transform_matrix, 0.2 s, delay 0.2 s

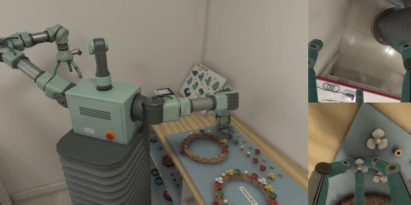R 536 -491 858, 0 0 -100, -79 -61 0, 20, tips 0 -19 146, 15 9 146, -16 9 146. L 264 399 1198, 0 0 -100, 0 -100 0, 142, tips 0 82 147, 71 -41 147, -71 -41 147. Base. Camera -695 -488 1657, 83 30 -48, 34 -94 -1
right matrix: 0.611 -0.792 -0.003 0.536 -0.792 -0.611 -0.003 -0.491 0.001 0.004 -1.000 0.858; gripper: 0.020; thumb: 0.000 -0.019 0.146; index: 0.015 0.009 0.146; middle: -0.016 0.009 0.146
left matrix: 1.000 0.001 -0.001 0.264 0.001 -1.000 -0.001 0.399 -0.001 0.001 -1.000 1.198; gripper: 0.142; thumb: 0.000 0.082 0.147; index: 0.071 -0.041 0.147; middle: -0.071 -0.041 0.147
base: 0.000 0.000 0.000

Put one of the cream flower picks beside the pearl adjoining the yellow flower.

right matrix: 0.610 -0.792 -0.003 0.536 -0.792 -0.610 -0.003 -0.490 0.001 0.004 -1.000 0.879; gripper: 0.004; thumb: 0.000 -0.014 0.144; index: 0.008 0.005 0.143; middle: -0.009 0.005 0.143
left matrix: 1.000 0.001 0.000 0.264 0.001 -1.000 -0.001 0.399 0.000 0.001 -1.000 1.198
